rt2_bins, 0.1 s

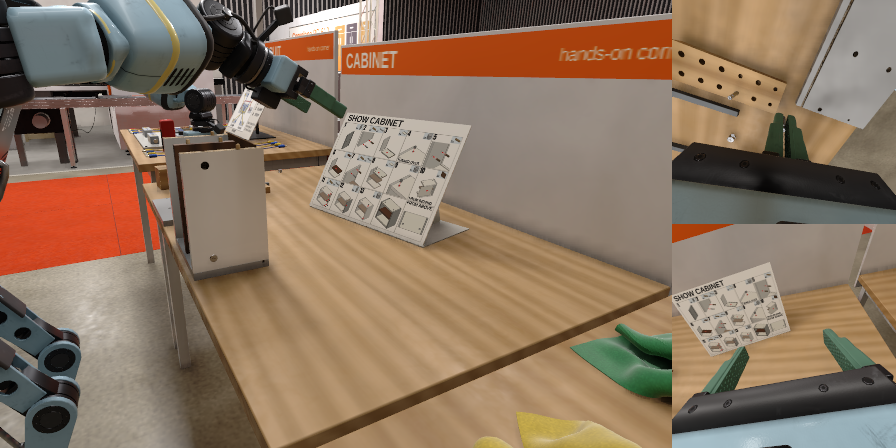R 595 -386 1082, 86 8 -50, 9 -100 0, 104. L 535 284 849, 1 0 -100, -99 -14 -1, 5. Base. Camera 256 -1071 1139, 45 83 -33, 88 -48 1

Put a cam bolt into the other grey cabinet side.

0 128 128 128 128 128 128 13 109 125 127 128 128 154 255 128 128 128
